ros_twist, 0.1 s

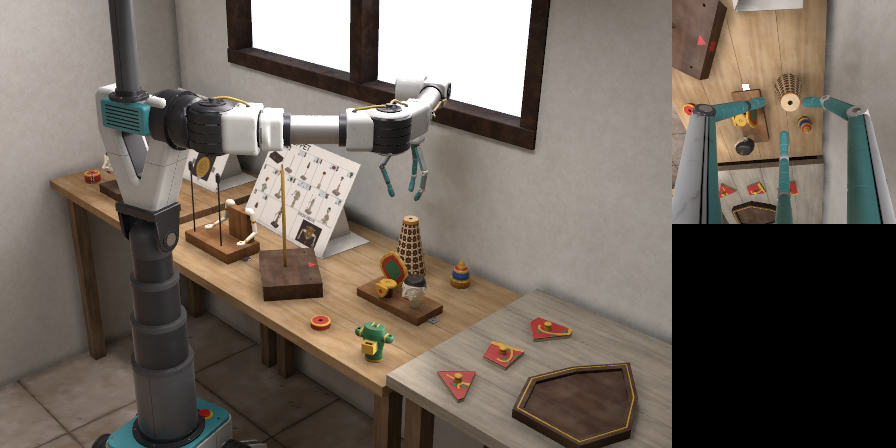R 564 -419 250, -1 0 -100, 63 -78 0, 63, tips 0 -38 200, 33 19 200, -33 19 200. Base. Camera -1298 -1363 1104, 77 48 -42, 53 -85 0

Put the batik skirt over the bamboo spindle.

twist: {linear: {x: 0.022, y: -0.017, z: -0.075}, angular: {x: 0.00, y: 0.00, z: 0.00}}
gripper: {position: 0.064}
thumb: {thumb_x: 0.000, thumb_y: 0.000, thumb_z: 0.000}
index: {index_x: 0.000, index_y: 0.000, index_z: 0.000}
middle: {middle_x: 0.000, middle_y: 0.000, middle_z: 0.000}
cmd_vel: {linear: {x: 0.000, y: 0.000}, angular: {z: 0.00}}
